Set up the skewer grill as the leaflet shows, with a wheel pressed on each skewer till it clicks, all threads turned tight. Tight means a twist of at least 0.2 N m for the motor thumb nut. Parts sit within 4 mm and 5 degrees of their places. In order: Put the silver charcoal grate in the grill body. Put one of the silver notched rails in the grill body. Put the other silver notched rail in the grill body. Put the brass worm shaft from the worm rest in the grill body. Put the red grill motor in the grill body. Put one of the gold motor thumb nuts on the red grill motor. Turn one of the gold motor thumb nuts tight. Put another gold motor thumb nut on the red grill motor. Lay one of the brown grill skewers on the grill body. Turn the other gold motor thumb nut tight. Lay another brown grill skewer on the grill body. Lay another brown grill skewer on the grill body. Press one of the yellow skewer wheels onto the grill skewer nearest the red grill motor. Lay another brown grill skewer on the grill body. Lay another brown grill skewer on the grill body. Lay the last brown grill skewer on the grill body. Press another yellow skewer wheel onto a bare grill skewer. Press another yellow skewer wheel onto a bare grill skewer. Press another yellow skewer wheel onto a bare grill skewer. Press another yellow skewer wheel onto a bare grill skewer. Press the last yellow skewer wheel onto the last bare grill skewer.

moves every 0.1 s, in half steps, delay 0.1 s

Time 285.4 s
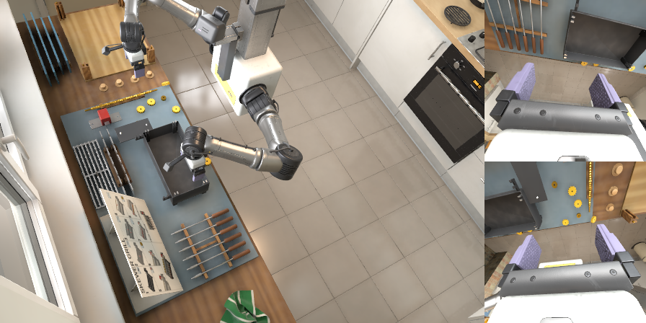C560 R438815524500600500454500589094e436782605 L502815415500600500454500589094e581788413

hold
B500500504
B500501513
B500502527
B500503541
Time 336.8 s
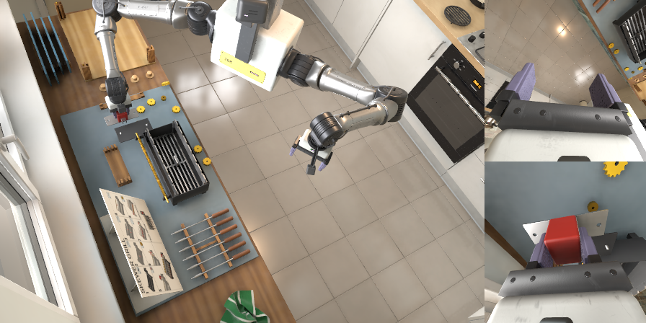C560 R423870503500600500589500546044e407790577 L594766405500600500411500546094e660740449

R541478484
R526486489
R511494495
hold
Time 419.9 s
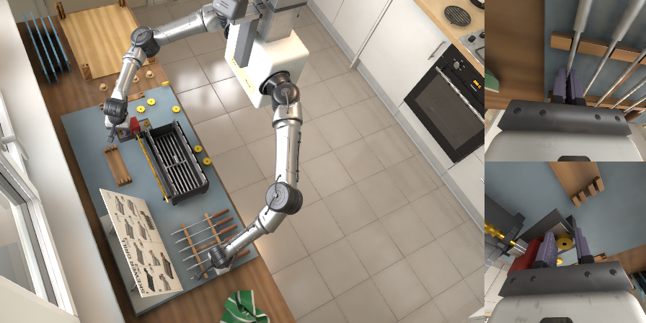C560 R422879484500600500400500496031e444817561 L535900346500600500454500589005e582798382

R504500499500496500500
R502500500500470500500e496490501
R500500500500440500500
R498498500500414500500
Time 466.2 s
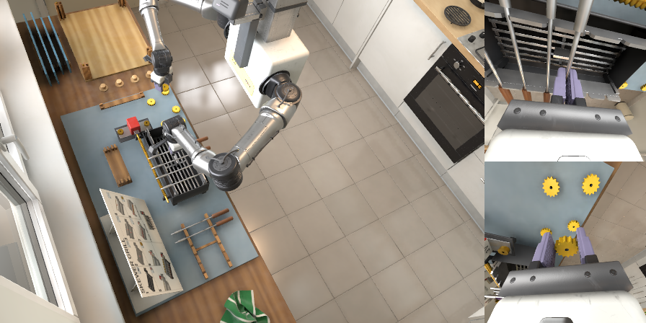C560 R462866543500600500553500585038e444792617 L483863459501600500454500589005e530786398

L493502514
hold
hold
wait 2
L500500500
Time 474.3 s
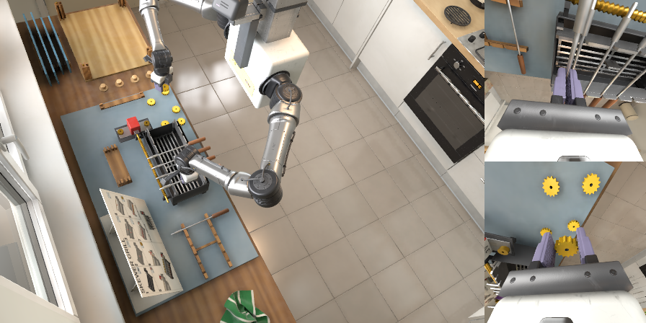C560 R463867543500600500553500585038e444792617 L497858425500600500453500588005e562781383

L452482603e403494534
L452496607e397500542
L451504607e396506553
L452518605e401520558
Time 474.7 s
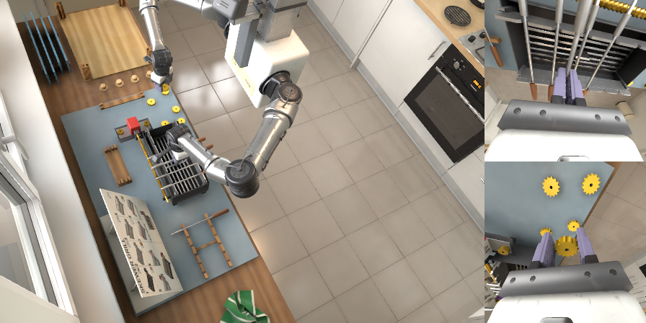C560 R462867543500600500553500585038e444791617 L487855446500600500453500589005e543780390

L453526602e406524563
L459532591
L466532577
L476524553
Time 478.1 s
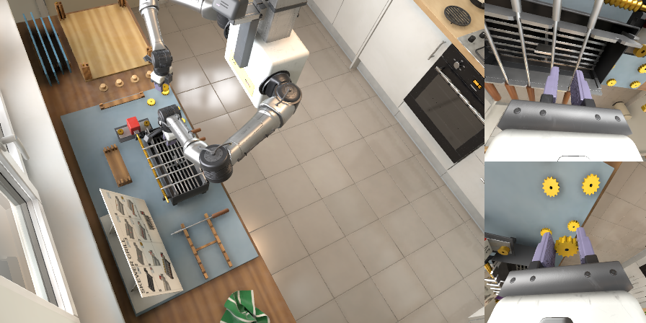C560 R463867543500600500553500585038e444792617 L479856464499600500454500589026e527782400

L544478404e587474443
L544488402
L544500402
L544512404
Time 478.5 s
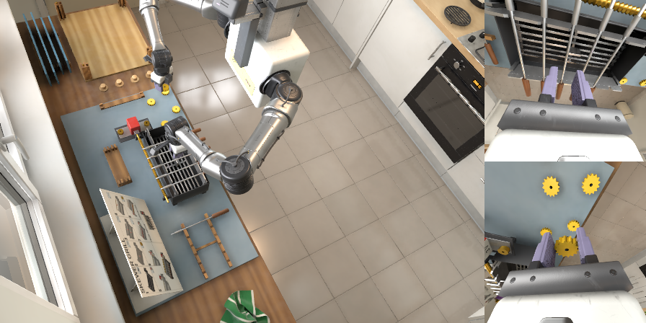C560 R462866543500600500553500585038e444791617 L488852444499600500454500589027e545778389

L543524409
R500500500 L540538412
L537554417e564516482
L536564421
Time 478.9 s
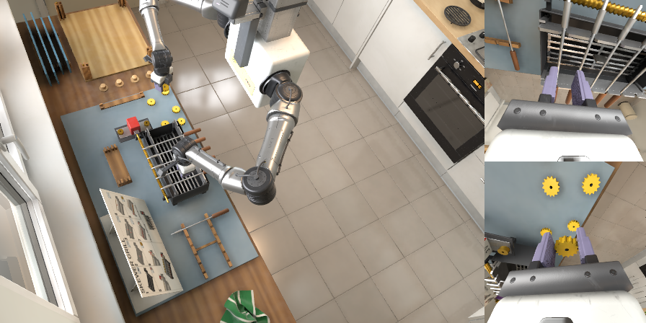C560 R463867543500600500553500585038e444791617 L495856427499600500454500589027e558781384

L534568423
L534570423
L534572423
L534570423500500500500
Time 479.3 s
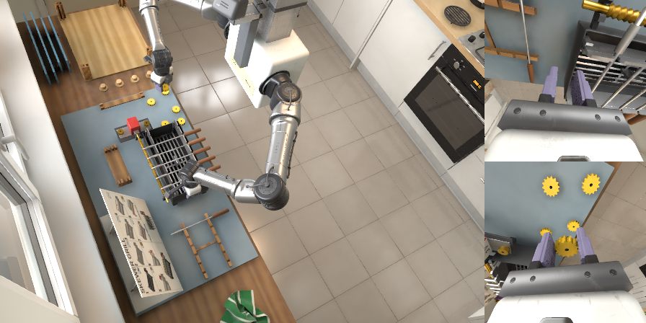C560 R463867543500600500553500585038e444792617 L503870411500600500454500589027e569786382

L533568426e520518499
L531564433e515518500
L524554447
L519544460
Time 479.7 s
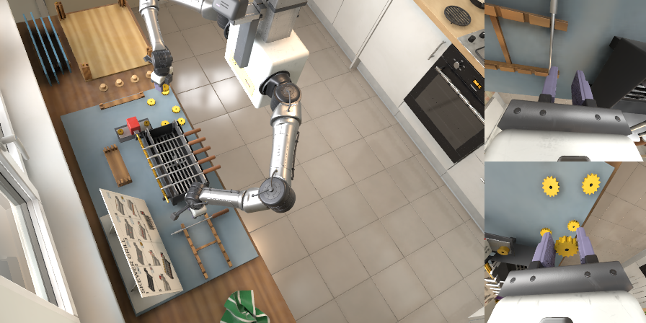C560 R463867543500600500553500585038e444792617 L509884396500600500454500589027e574790382

L509530477
L503516489
L500506498
hold
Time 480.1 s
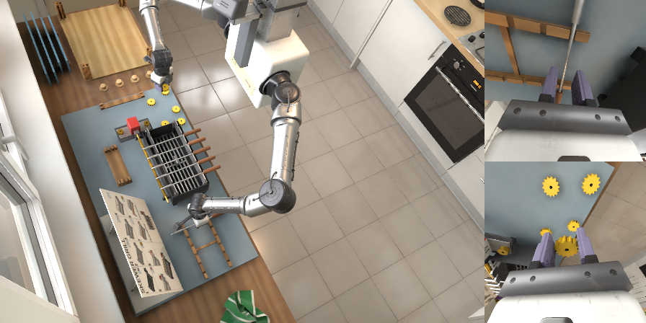C560 R463867543500600500553500585038e444792617 L512891390500600500454500589027e575793382

hold
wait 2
L500506500
L500514500
L500522500
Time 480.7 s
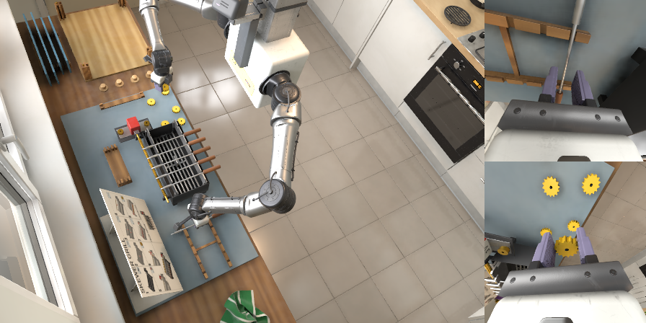C560 R463867543500600500553500585038e444792617 L512892390500600500454500589027e575793382

L499528502
L499532502
L500530500500500500473
L500522500
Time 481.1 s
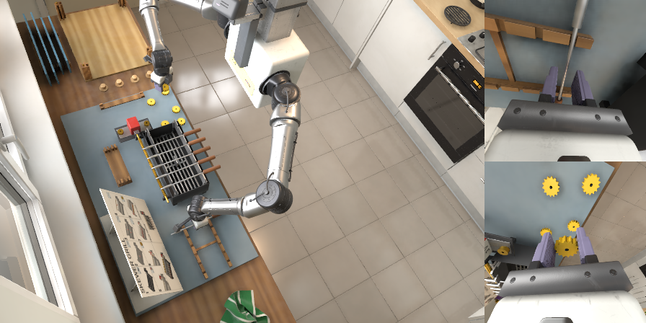C560 R463867543500600500553500585038e444792617 L512897390500600500454500589027e572796383

L500512500
hold
hold
hold
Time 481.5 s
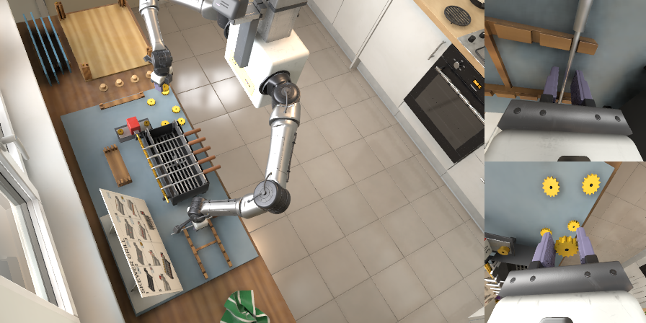C560 R463867543500600500553500585038e444792617 L512900390500600500454500589020e571798383

hold
hold
hold
L500488500
L499474502
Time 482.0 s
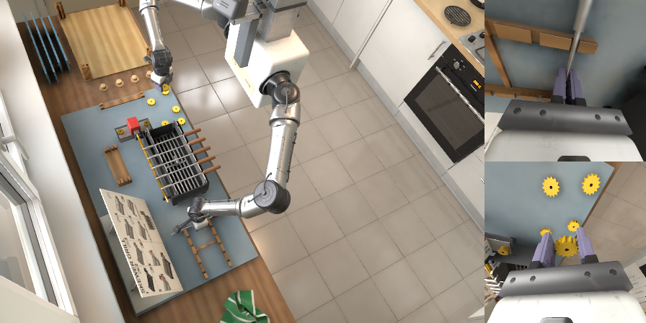C560 R463867543500600500553500585038e444792617 L512900390500600500454500589005e571798383

L496452507e509472494
L492434516
L484414529
L480406542
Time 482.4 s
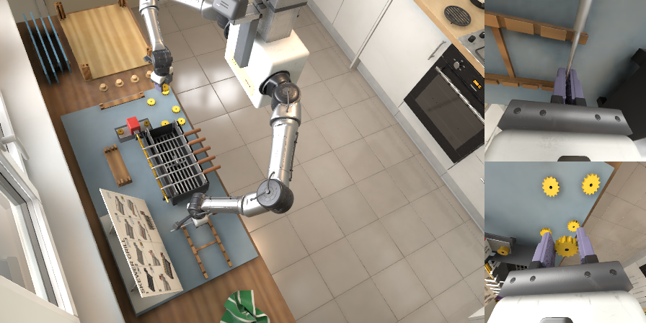C560 R463867543500600500553500585038e444792617 L511891392499600500454500589005e574793382

L476404551
L475406556e489460499
L472414561
L469426567
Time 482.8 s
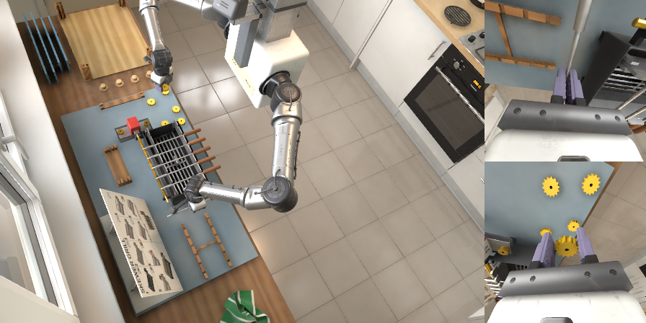C560 R463867543500600500553500585038e444792617 L507872402499600500454500589005e575786381

L464448577
L458468589
L454484598e418496517
L453496602e409498523
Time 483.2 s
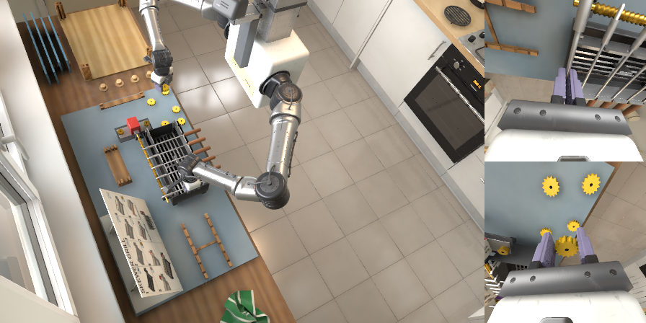C560 R463867543500600500553500585038e444792617 L499860417500600500454500589005e566782382

L452502603e403504531
L452504605e402508537
L452506605
L452506605
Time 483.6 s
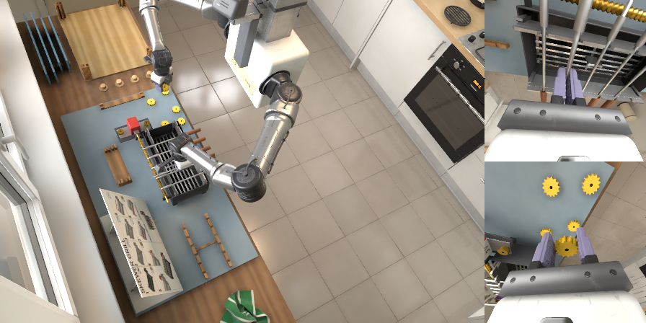C560 R463867543500600500553500585038e444792617 L490860439500600500454500589005e546782389

L453508602
L453508602e412518561
L453508602e411514572
L453508602e418516574
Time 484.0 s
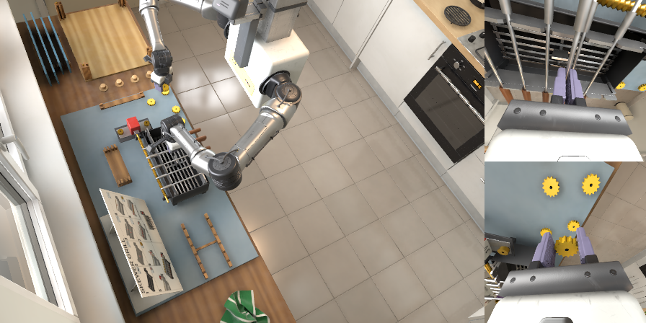C560 R463867543500600500553500585038e444791617 L479862463500600500454500589005e522787404

L457506593e431514569
L464504579
L474504554
L485502533
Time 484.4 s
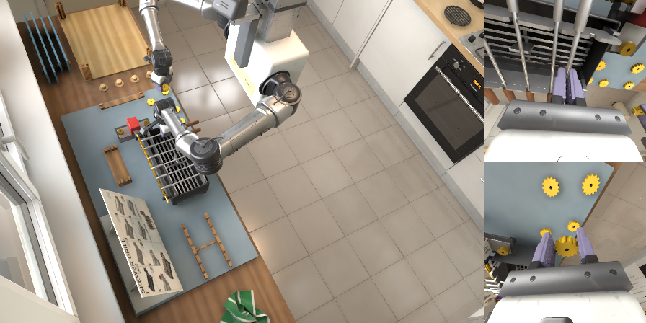C560 R463867543500600500553500585038e444792617 L471863479500600500454500589005e512789414

L493502514
hold
hold
hold
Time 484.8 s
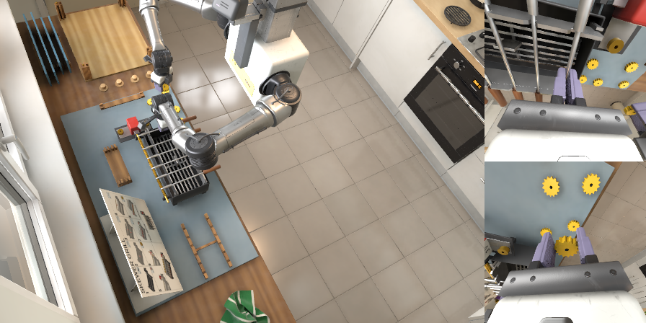C560 R463867543500600500553500585038e444792617 L469864484500600500454500589005e509790418

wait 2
L500502498
L500508498
L502514500
L502522500
L500528500
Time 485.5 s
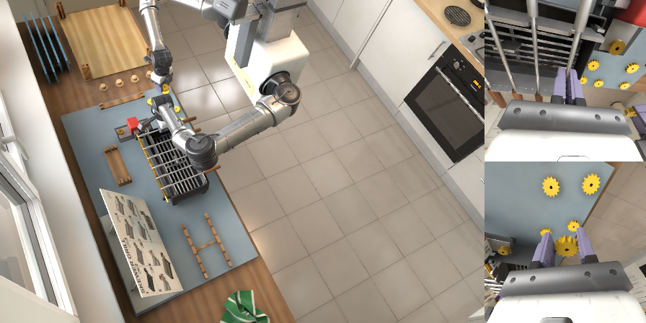C560 R463867543500600500553500585038e444792617 L469865484500600500454500589005e509791418

L500528500
L500524500500500500519
L500516500
L500510500
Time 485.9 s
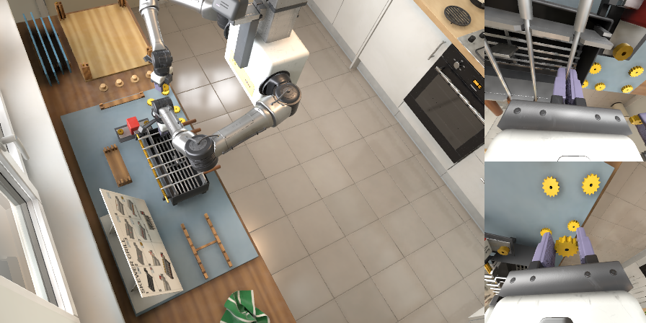C560 R463867543500600500553500585038e444792617 L469870484500600500454500589005e509795419

hold
hold
hold
hold
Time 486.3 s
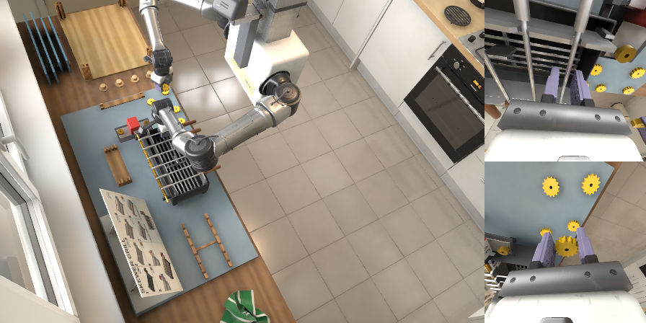C560 R463867543500600500553500585038e444792617 L469872484500600500454500589024e509796419

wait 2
R500496498500500498500 L500490500
R497494497497500495500 L500478500
R496490493494500491500 L499466502499506502500e496470499
R493486489490500486500 L498462507497514503500
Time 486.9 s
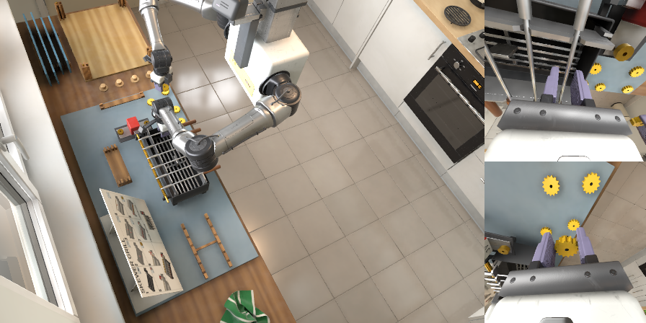C560 R462866542502600499553500585038e444791617 L469870484500600500454500589024e509794419

R492484484489500482500 L494464510495522505500
R489484482486500479500 L493470514493528506508
R489484480484500477500 L494478516492534508500
R489484480484500475500 L494484518492536508500
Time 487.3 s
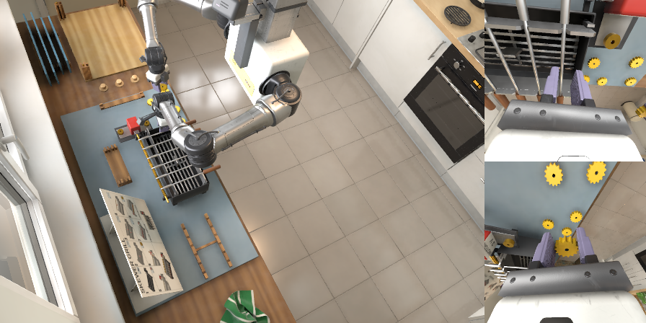C560 R461863539514599492553500585038e445790620 L468862485496600497466502594024e508788420

R489484480485500475500e501492504 L494486516492538508500
R489482480486500477500e501494504 L493486514492538508500
R488482478484500477500 L492486516492538508500
R491484480484500477500 L492488518492536508500
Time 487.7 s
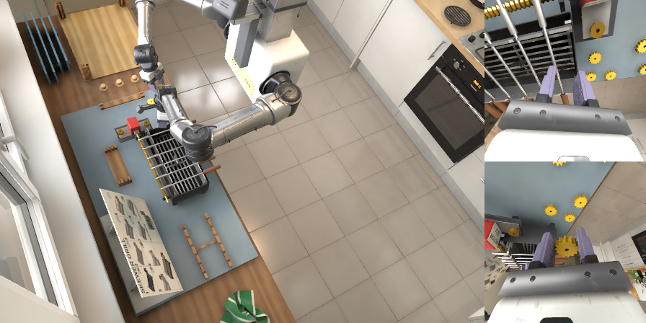C560 R458859535530593481553500585038e446789621 L467859489489599493492506600032e505784423

R489482480484500475500 L494486518492536510500
R487482481486500477500 L494486516492536510500
R489482480486500477500 L492486516492538508500e491478515
R491482480486500477500 L492486518492538508500e491476515
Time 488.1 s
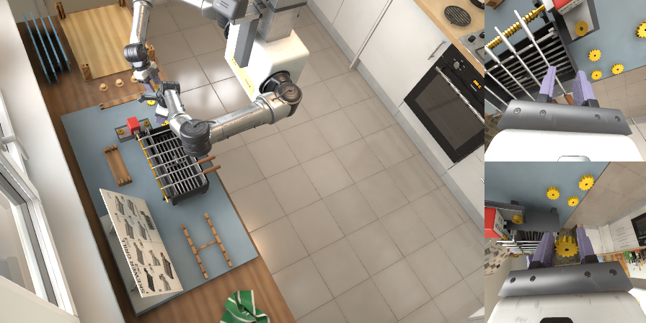C560 R456856531546584471553500585038e446791621 L466856492480598491518512598032e503781426

R489482482484500475500 L492486518492538508500e493478512
R487482483484500475500 L492486518492536508500e492480516
R487482481486500477500 L492486518492536508500e493480514
R489482482486500479500 L494486518492536510500e496482509
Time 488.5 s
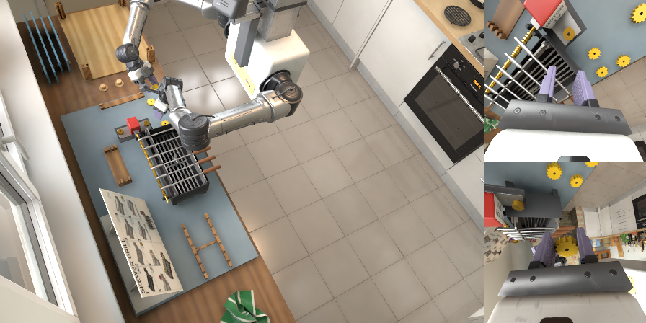C560 R453852527561570462553500585038e446795619 L464853497471595492545521587032e501775430

R490482484487500481500 L494484518492538510500e498480507
R493488487490502484500 L492486518492538508500e495480514
R496492493 L493486520492538508500
R497498497499500496500 L492486518492536508500
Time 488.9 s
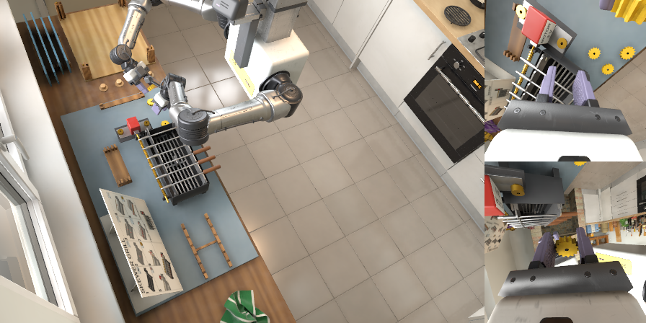C560 R452849524568559457554500584038e445797618 L463851500464593495563528573032e500772432

R500500498 L494488518492536508500
L494486518492536510500
L495484520492538510500
L495486520492538508500
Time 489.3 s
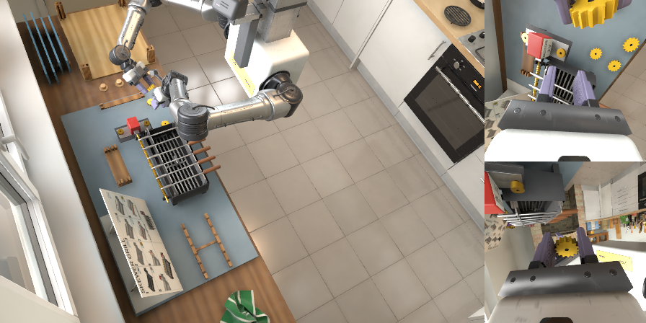C560 R451848523569557456554500584038e445798617 L461848504457590500577536552032e500769433

L493486520492538508500e499476511
L493486520492536508500e499474511
L495486520492536508500e499474513
L495486520492536508500e500480508
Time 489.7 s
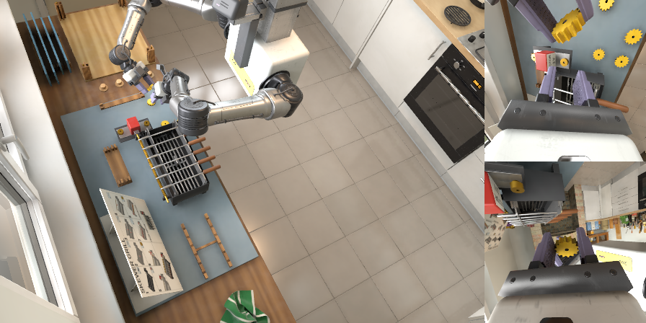C560 R451848523569558456554500584038e445797617 L460845509452588508586545524032e499763436

L495486520492538510500e501480506
L495486520492538510500
L495486520492538508500
L495486520492536508500
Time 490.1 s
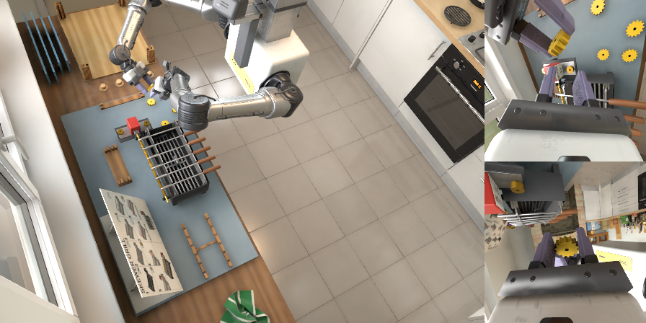C560 R451848523569558456554500584038e445797617 L459842512450585515586551501032e500760438

L495486520492536508500
L495486520492536508500
L495486520492536508500
L494490518494534508500
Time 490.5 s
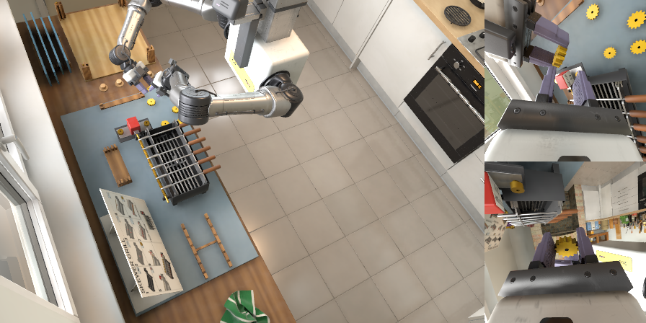C560 R451848523569558456554500584038e445797617 L458839516450583523580555476032e500756440

L490500519496528507500
L486512518495520505500
L485520516497512503500
L484524512500506500468
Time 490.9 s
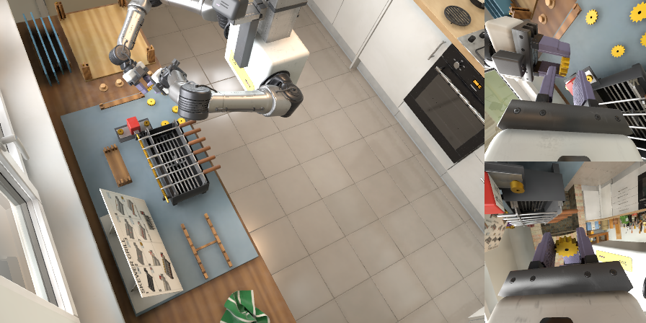C560 R451848523569558456554500584038e445797617 L456839520451582530570557458032e499754443

L487520507
L493514504500500500500
hold
L498502500
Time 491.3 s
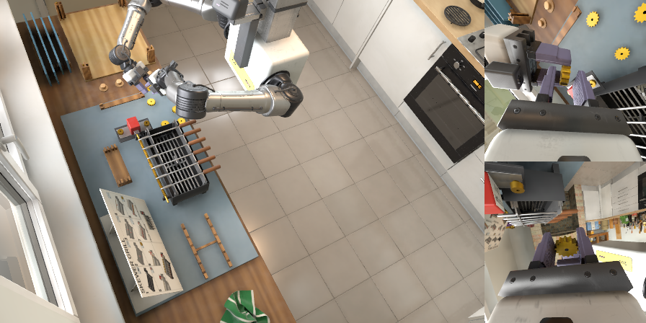C560 R451848523569558456554500584038e445797617 L453843522452582531569557456028e497757445

hold
hold
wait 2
R500500500500500498514
hold
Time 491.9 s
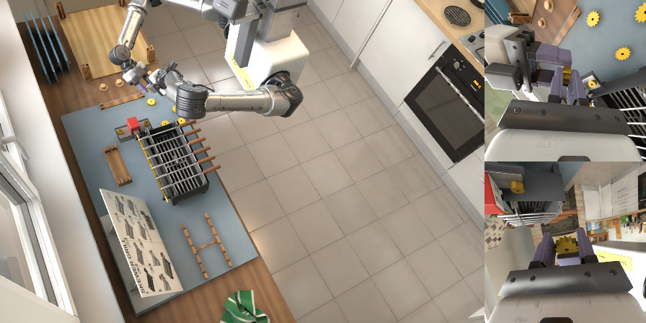C560 R451848523569558456554500584038e445797617 L453843522452582531569557456011e497757445

hold
hold
hold
hold
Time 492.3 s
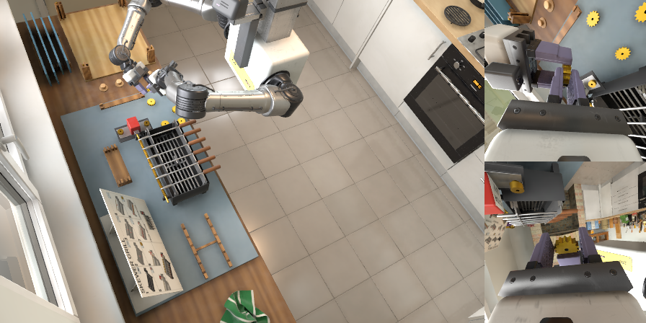C560 R451848523570557456554500584049e445798617 L453843522452582531569557456011e497757445

R498500500
R499498502 L502498500
R494498508500500502500 L503498495500498500500
R488496517499498504500 L505496486500496498500
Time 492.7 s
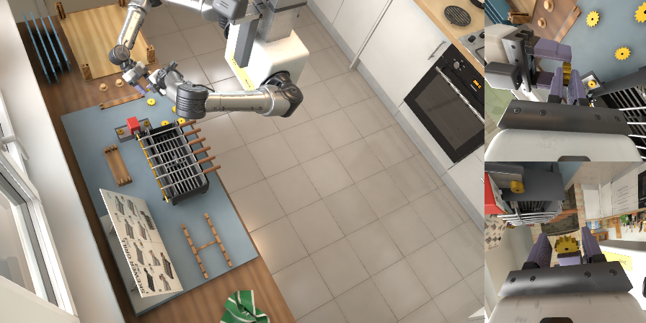C560 R451848524570557456554500584052e445798617 L453843522452582531569557456011e497757445

R488498534500494506500 L503498472500490494500e508484490
R493500553500490510500 L498500457500484490500
R505508571500484516500 L490506445499478486500
R519514584501478522500 L482512436500472482500
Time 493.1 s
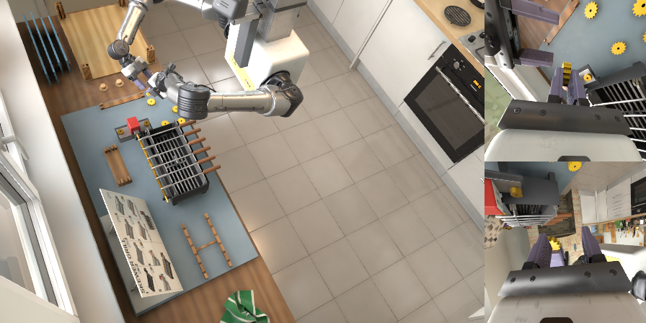C560 R449848532568561460549503587052e447796621 L453843515454584527576553462011e499755443

R533518582502474526500 L476514430499468480500
R542520568501474529500 L476514428499468480500
R551520541501472529460 L476514428499468480500e508510475
R562516507502472526460e501490504 L476516428499468480500e509532461
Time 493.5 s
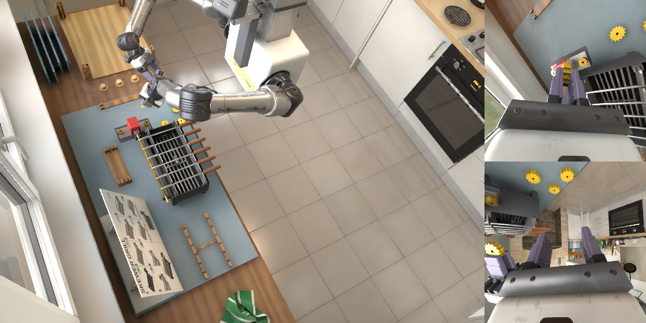C560 R456852547561574471532510594052e453793633 L449846501461591517589542480011e501753440

R568514477502472526460 L475516426499466480500e507534463
R573512455500474527500 L475514426499466480500
R577512446500474527500 L476514430499468480500
R578512441501474529460 L476516430499468480500
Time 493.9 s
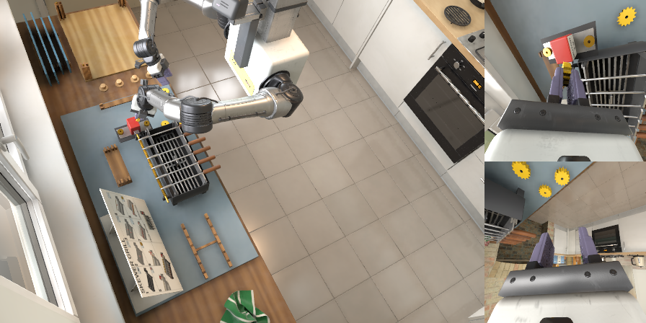C560 R471855542550585483510513599040e451792630 L444849486472596508596528502011e502758433

R578512439501474529465 L477516432497468480500
R576512440500474527500 L479518433497468480500
R576512442500474527500e460518374 L484526444499468480500
R576512442500474527500 L492540459499468480500
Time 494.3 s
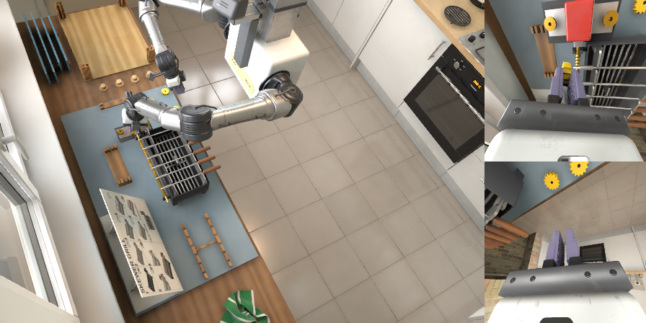C560 R489858528532594493486512598000e440798604 L439853471487599502596512527011e502766429

R576510442501472529500 L499550478500470482500
R576510442501472529500 L504556491498474484500e490558509
R574510442500474527500 L508552498499482488500
R568514444500476525500 L506540500499488494500
